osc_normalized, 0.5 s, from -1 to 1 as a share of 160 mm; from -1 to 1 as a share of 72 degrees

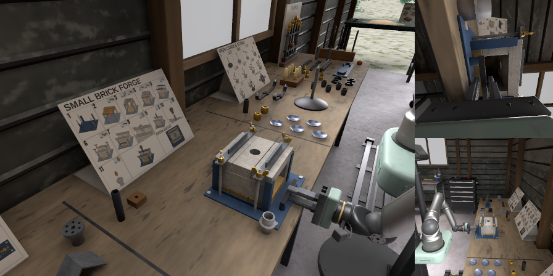R 345 361 30, 100 -3 0, 0 0 100, 20. Base. Camera 260 964 556, 45 -73 -52, -85 -52 0

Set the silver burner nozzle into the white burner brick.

[-0.110, 0.001, 0.025, 0.000, 0.000, 0.000, 0.65, 0.000, 0.000, 0.000]
